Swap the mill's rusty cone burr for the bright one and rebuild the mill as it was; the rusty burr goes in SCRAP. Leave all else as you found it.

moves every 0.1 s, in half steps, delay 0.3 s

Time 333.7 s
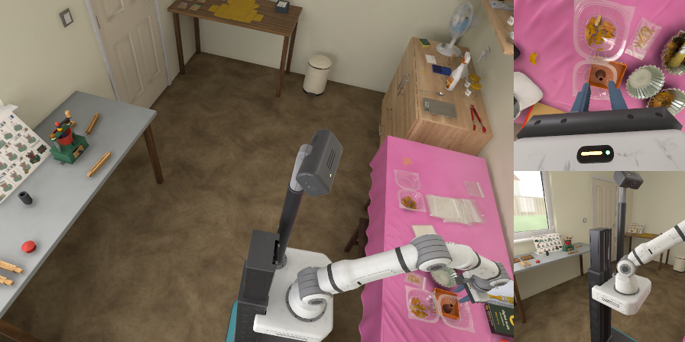C550 R733824363500600500495500600031e651723359

done
